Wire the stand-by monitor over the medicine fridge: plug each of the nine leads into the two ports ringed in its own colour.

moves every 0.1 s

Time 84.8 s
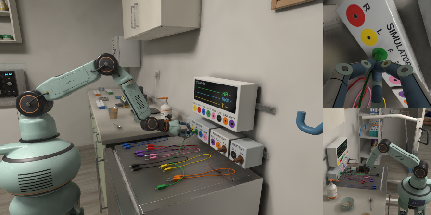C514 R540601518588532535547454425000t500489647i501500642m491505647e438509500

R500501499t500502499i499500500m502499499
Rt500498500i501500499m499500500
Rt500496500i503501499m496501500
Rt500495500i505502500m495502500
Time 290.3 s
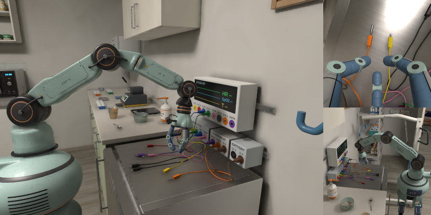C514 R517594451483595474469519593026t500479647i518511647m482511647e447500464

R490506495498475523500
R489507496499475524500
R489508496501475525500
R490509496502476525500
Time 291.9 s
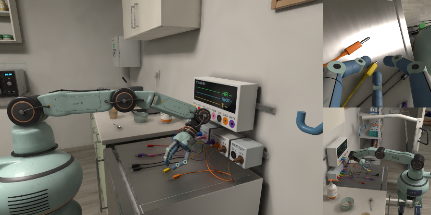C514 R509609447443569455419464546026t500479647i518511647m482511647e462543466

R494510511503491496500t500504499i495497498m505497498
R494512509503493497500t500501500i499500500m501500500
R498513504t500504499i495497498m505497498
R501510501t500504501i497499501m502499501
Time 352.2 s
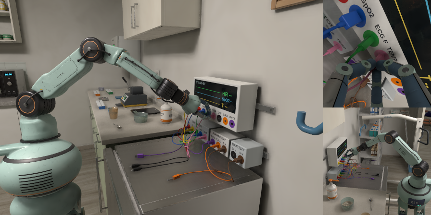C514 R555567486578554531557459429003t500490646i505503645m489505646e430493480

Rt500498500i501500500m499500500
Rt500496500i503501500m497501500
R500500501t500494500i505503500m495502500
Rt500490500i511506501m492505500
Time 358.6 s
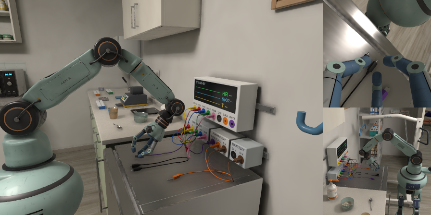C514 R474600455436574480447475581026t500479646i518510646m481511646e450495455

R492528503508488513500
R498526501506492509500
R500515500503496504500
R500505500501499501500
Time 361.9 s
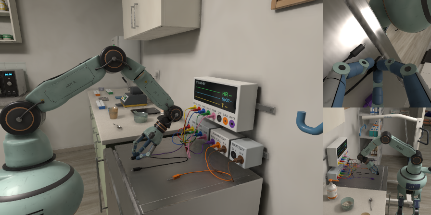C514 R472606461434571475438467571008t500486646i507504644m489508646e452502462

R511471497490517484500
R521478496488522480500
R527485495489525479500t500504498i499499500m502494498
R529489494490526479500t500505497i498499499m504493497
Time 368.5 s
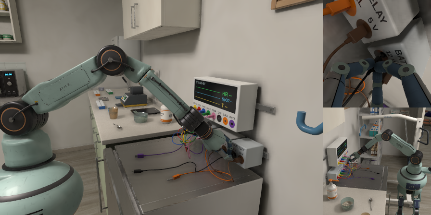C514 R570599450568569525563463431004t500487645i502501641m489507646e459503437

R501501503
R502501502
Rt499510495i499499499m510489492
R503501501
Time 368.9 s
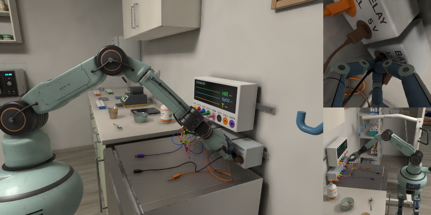C514 R571599450568569525563463431004t500486645i502501641m489507646e459503437

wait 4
Rt499510495i499500500m511489493
hold
hold
R502501501t499513493i495498498m515487490
R501500500t499511495i496498498m512490493
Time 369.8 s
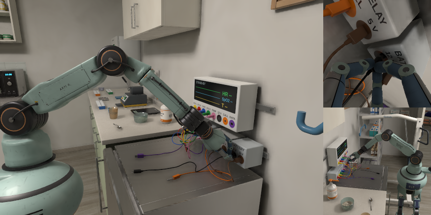C514 R571599450568569525563463431003t500487645i502502641m489507646e459503437

R500500500t500504498i499499499m504496498
Rt500499500i501501500m499500500
R501500501t500496500i503502500m497501500
Ri504502500m497501499
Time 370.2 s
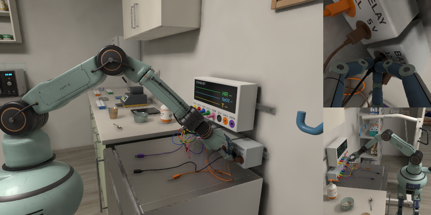C514 R571598450568569525563463431008t500484645i503502641m487508646e459503437

hold
hold
Rm499500500
R499501500501500499500i505503502
R498502500502500497500t500499501i508504504m498501501
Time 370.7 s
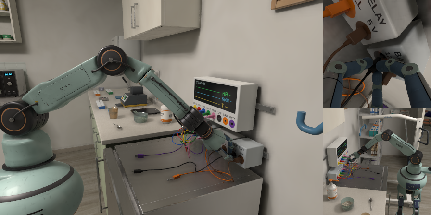C514 R571599451568568525562463431012t500483645i507504641m485509645e459503437

R497502499503500495500i508504504
R496503498503500492500
R495504498504500490500t500499500i503502501
R493506498505500487500t500499500i502502501
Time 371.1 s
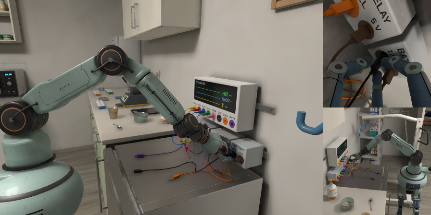C514 R569600450575559529558461429019t500482646i514508645m484510646e459503437

R492507497507500483500i502502501
R491508495508500481500i502501501
R491508495507500481500t500504501i497498501m503498501
R494505497504500488500t500504500
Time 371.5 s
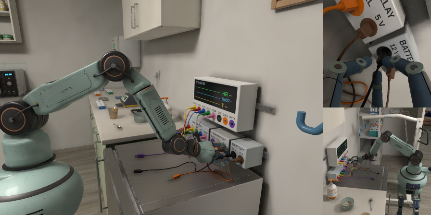C514 R565602448588535533547454425021t500481646i516509646m484509646e463509435

Rt500505500m504498500
Rt500506500i495497500m505497500
Rm505497500
Rt500501500i497498499m503498499
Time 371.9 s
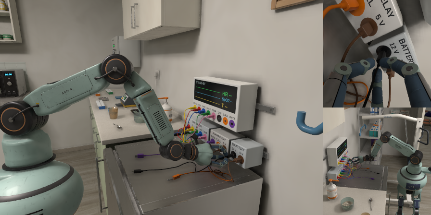C514 R565603448589531534545453424011t500487647i512507647m488507647e463510435

Rt500506497i490494495m509494495
Rt500501500i498499500m501499500
Ri499500500
R500497500t500503499i495498498m504498498
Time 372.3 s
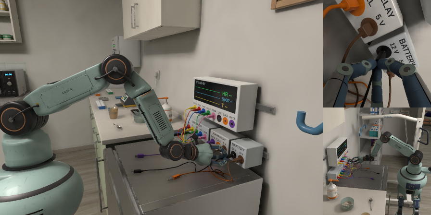C514 R565603448589531534545453424004t500490647i508505647m491505647e463510435

R502495501t500506497i493496496m508496496
R504496502i493496496
R506499502t500506497i492495495m508496495
R507500503i493496496m507496496
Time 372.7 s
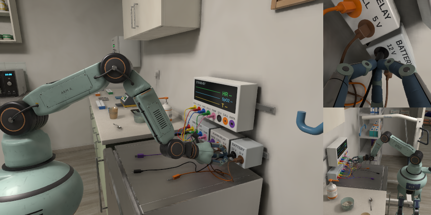C514 R565601448589532534545454424002t500491646i507504646m492504646e463510435

R508500504t500505498i494496497m507496497
R509500504i493496496m508496496
R509500504t500506497i492495495m509495495
Ri493496496m509495496
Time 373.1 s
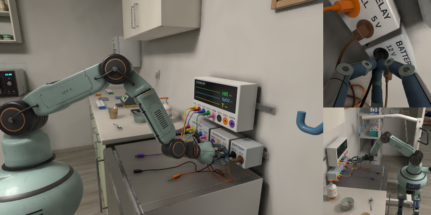C514 R567601449589532534545454424001t500491646i506504645m492504646e463510435

R507500504t500506497
Rt500508496i491495495m511495494
Rt500510496i489494494m513494493
hold
Rm513493493
Ri490494494m512493493
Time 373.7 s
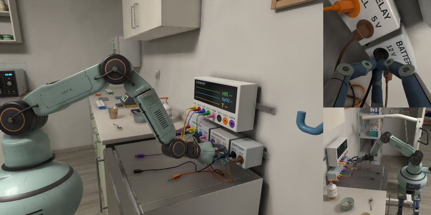C514 R567601449589532534545454424001t500491646i506504645m492504646e463511435

R504500502t500508496i491495495m511494494
R501500501t500507497i493495496m510495495
R501500501500501500500t500502498i497498498m505497497
R501500501t500494499i505503500m497502499
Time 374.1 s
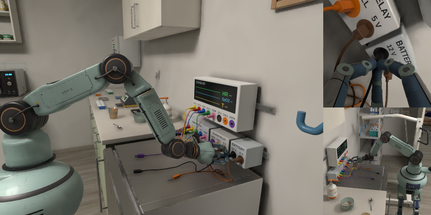C514 R567601449589532533545454424002t500490646i506504645m492504646e463510435

Rt500489500i511506501m491506500
Rt500489501i512507502m490507501
hold
Rt500497501
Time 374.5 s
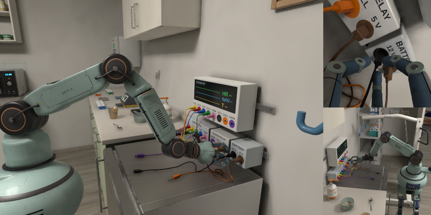C514 R567601449589532533545454424025t500479646i518510647m482510646e463510435

Ri501501500m499501500
R499498500
R496492498
R491484496499499501500
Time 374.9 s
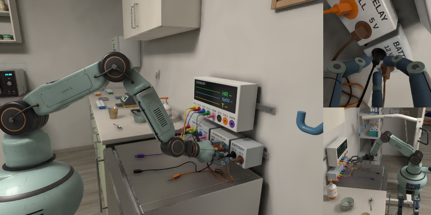C514 R566599448589532533545454424026t500479647i518511647m482511646e462509435

R482480493495498503500
R474480490488497505500
R473484490478493506500
R477490493471489507500
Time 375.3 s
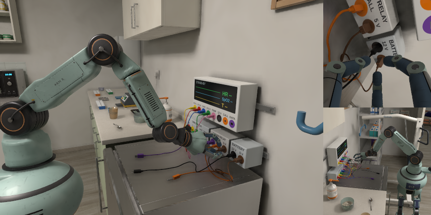C514 R556592445585543531552444436026t500479647i518511647m482511646e454495434

R482494495468486508500
R485496496467483508500
R487498497470482508500
R489499498474483507500
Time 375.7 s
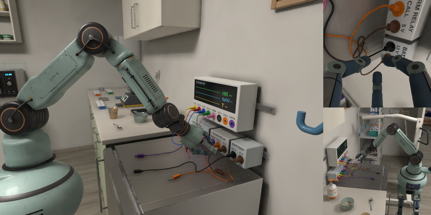C514 R548591443571565525570431482026t500479647i518511647m482511646e446486435

R492499498479485506500
R493499499483487506500
R494500499485488505500
R494500499486488505500
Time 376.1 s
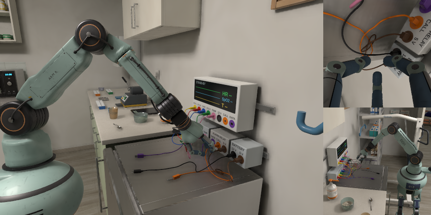C514 R545591442560578518575437519026t500479647i518511647m482511646e444484436

R494500499487488506500
R494500499487487506500
R493501498486485507500
R492501498484482508500
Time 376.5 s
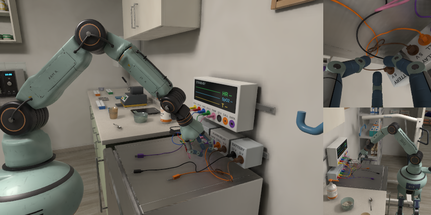C514 R542591441549586514573451547026t500479647i518511647m482511646e443483437

R490501497482478510500
R489501497480474512500
R489502497480472514500
R489502497482471515500
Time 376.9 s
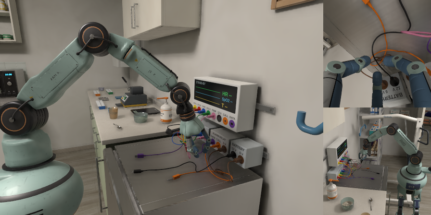C514 R537591440529596503553481583026t500479647i518511647m482511646e445485439

R489502497484470516500
R489502498486469517500
R489503498488470517500
R489503498490470518500
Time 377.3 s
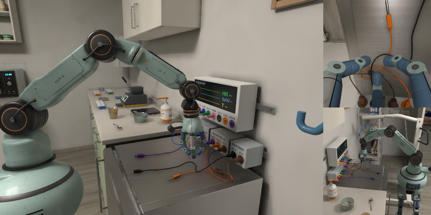C514 R531593439505600492511508599026t500479647i518511647m482511646e450491441

R490504498493473518500
R491504499495477516500
R492504499496479515500
R491504498497478516500
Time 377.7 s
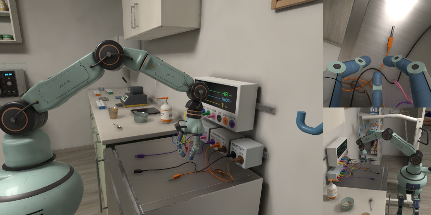C514 R527594438485597483473513595026t500479647i518511647m482511646e455499443

R490506498499475519500
R490507498500472522500
R490509499501472524500
R489512499503473525500
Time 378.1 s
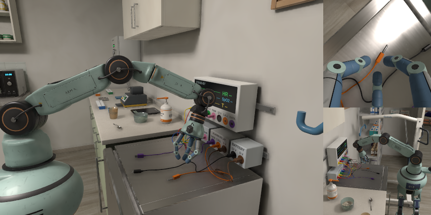C514 R522596437466590474438499579026t500479647i518511647m482511646e462511445

R491517498504476523500
R493522498505479521500
R496526500504485516500
R499526500503490511500
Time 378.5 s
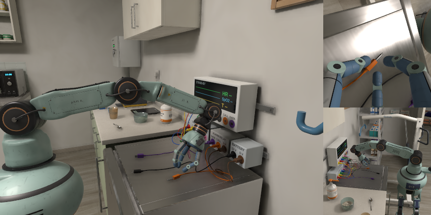C514 R519606436448578466421471554026t500479647i518511647m482511646e469530446

R500516500502495506500
hold
R500500500
hold
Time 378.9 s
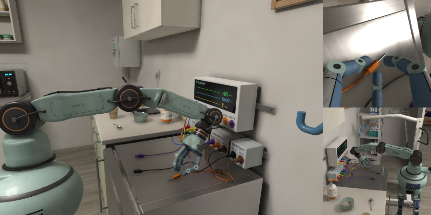C514 R519609436446577465421468551026t500479647i518511647m482511646e470537446

hold
R496506505497498503500t500503499i497498499m502498499
R493512509495497505500t500506498i493495497m506496498
R495515508497498504500t500503499i497498499m502499499
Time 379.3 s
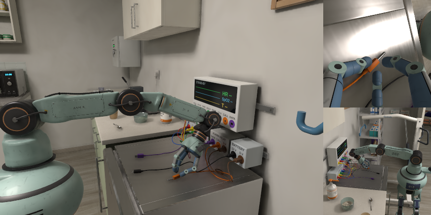C514 R517612439444573461421466550019t500482646i514508645m485509645e470542448

R499513503t500505498i494497497m505497498
R500509500t500502501i499499502m501499502
R501505500t500502501m501499502
Rt500502502i500500502m496502502
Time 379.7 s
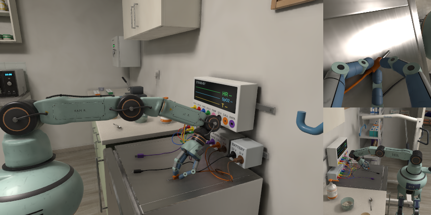C514 R517615439443573461421466550015t500485646i513507647m486508647e470547448

Rt500499500i500500499m501499499
Rt500503498i495497497m506496497
R500499500i495497497m507496497
R500493500t500502499i497498499m504497498
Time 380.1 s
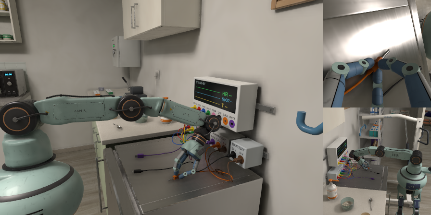C514 R517615439443572461421466550010t500486646i509505644m488508646e470547448

R500486500t500503499i498499500
R500483500i499500500
R500484500m504497498
R500490500
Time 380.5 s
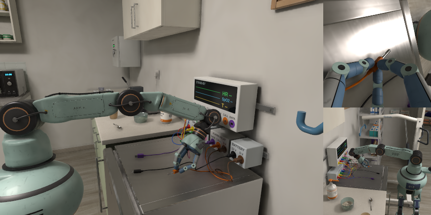C514 R517608439444573461421466550009t500486646i508505644m488508646e470542448

hold
hold
hold
R500486500497505495500
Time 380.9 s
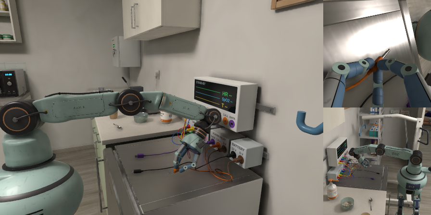C514 R517608439444573461421467551009t500486646i508505644m489508645e470542448

R501472501495510489500
R503469503493517482500t500504498i499499499m504496498
R506473505492522478500
R508478506492525477500t500505498i498499499m505495497
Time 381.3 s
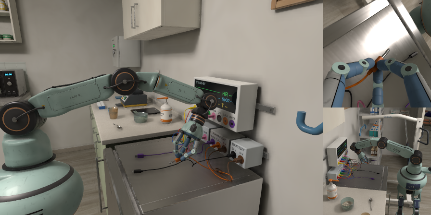C514 R519597440453581465430490571008t500486646i507504644m489508646e466522448

R508481507493526477500t500505498i497498499m507494497
R508483507495527478500t500506498i497498498m507494496
R508485508497526479500i496498498m508493496
R507488506498523483500t500505498i499500500m505494497
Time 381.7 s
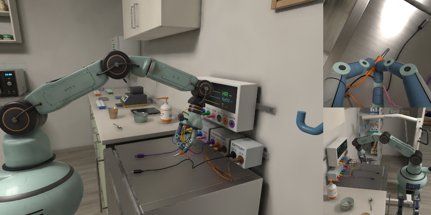C514 R523589444472592474469517594005t500487646i505503642m490508645e459507448

R506491505499520486500
R507491505499521486500
R507489506500524484500
R508487507502527483500
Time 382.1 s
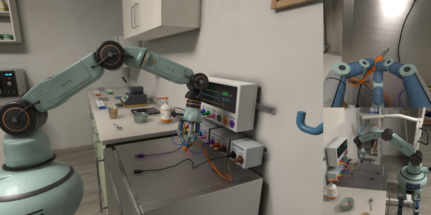C514 R526585447486597481507520598006t500486646i505503643m490508646e454499448

R508487507503530482500
R508487507505532482500m504493496
R508487507506531483500
R509486507508531484500
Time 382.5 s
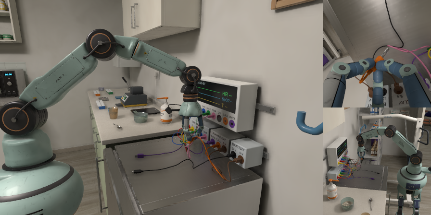C514 R531579450505599491555505583006t500486646i505503643m490508645e447489446

R508487508509531486500t500506497i499499499m505492496
R508488508511531487500i500499499
R508488507512531487500t500507497i499498499m506492496
R508487507513531487500t500508496i498497498m507491495
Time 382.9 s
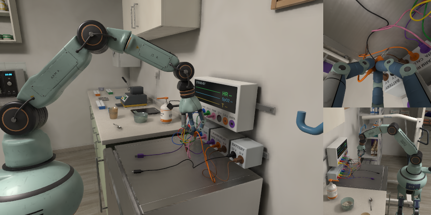C514 R534574453520598500583483553006t500486646i505503643m490508645e441483445

R508488507514529488500i497498498
R506491505513524491500
R505492504511520494500i498499499
R506491505513520493500t500507496i501501501m506491495
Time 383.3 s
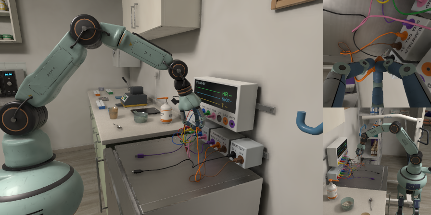C514 R538569456537593508592463509004t500487646i504502642m490508645e436478445

R508491507516524492500t500506497i503502502m504492496
R509490507519526492500i502501502
R510489508522526492500t500507496i500500501m506491495
R511490508523526492500t500508496i497498498m507490495
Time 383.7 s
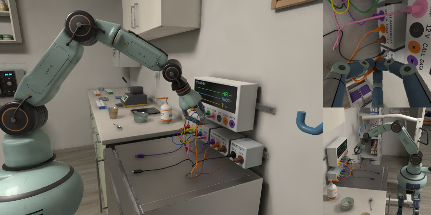C514 R543565460552584517582457462006t500487646i506503644m490507645e432475444

R513492508523524493500i496498497m507490494
R518498509520519494500
R521504507515512494500t500509496i498499499
R520507505509506496500i499500500
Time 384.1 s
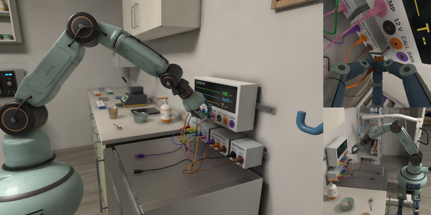C514 R550564463563574522565464433004t500487646i504502642m490507645e434477444

R516508502504503498500
R509505501t500506497i504502502m504492496
hold
hold
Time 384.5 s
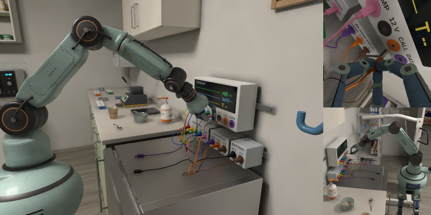C514 R554566463565572523563465430007t500487646i507504643m489507645e438479444

Rt500505498i500501500m503494498
Rt500504498i500501500m502495498
hold
Rm502495498
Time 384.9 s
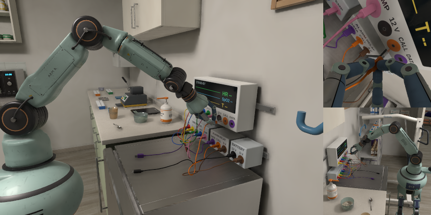C514 R554566463565572523563465430008t500486646i507504643m489508645e438479444

hold
hold
hold
hold
R503499502500500501500
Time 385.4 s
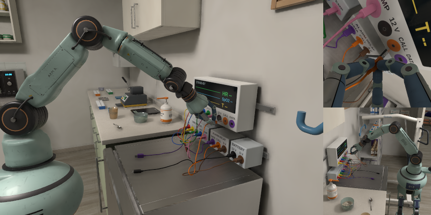C514 R554566463565572523563465430008t500486646i507505644m489508645e438479444

R507498503500500503500
R509499503499500504500
R508499502499501503500
R506500501
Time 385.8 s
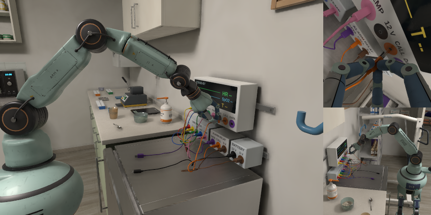C514 R558566464562575522564468430008t500486646i507505644m489508645e440482444

R503502500
R503502499500500500500
R504501500
R504501501
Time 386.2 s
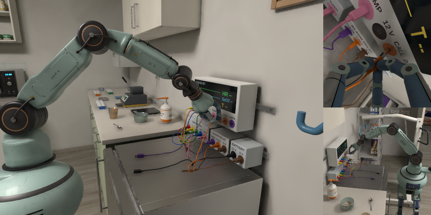C514 R559566464562576522564468430008t500486646i507505644m489508645e442483444

R504500502
R504499502
R504499502
hold
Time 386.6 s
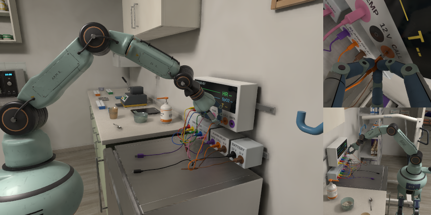C514 R561566465562576522564468430008t500486646i507505644m489508645e443484445

R501500501
hold
hold
hold
